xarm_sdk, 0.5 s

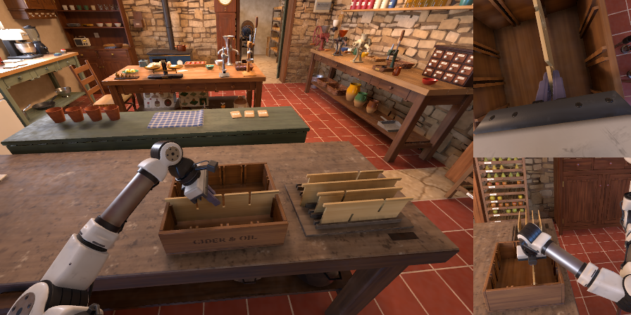R 693 -3 927, -2 -52 -85, -100 4 1, 5. Base. Camera 257 -12 1411, 80 -11 -59, -13 -99 0
arm.set_servo_cartesian([693.3, -3.0, 927.1, 179.7, -31.3, -92.0])
arm.set_gripper_position(42)
base.move(0.0, 0.0, 0.0)

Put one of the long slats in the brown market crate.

arm.set_servo_cartesian([693.5, -3.1, 919.6, 179.9, -31.1, -92.1])
arm.set_gripper_position(174)
base.move(-0.1, 0.1, 0.0)
